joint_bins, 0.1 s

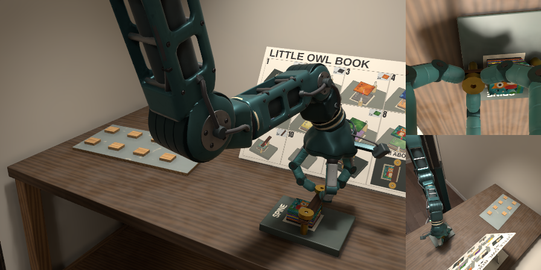R joints -11 12 86 -14 -61 -158, 506 59 902, -2 0 -100, -99 15 2, 22, tips 0 -19 136, 16 9 136, -18 10 136. Torso joints 827. Base. Camera -89 -414 1330, 51 77 -39, 84 -55 2

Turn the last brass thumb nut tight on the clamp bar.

126 129 126 121 126 140 12 128 129 127 127 128 127 128 128 128 128 128 128 128
